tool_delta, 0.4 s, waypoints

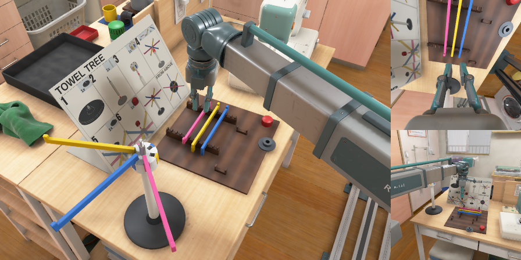R 18 620 653, 0 100 0, 97 0 -24, 17. Camera 808, 0 74 67, 100 0 0

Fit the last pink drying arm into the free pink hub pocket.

R611483582500500523500
